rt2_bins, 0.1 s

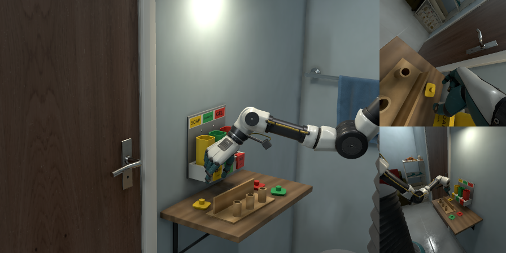R 595 -293 109, 23 -28 -93, 68 73 -5, 37, tips 15 11 124, 15 82 126, 6 44 74, -10 41 66, -21 39 59. Base. Camera 523 1442 753, 9 -96 -26, -100 -9 1

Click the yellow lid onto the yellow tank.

0 136 128 118 129 126 123 157 128 128 128 128 128 128 128 128 128 128 128 128 128 128 128 128 128 128
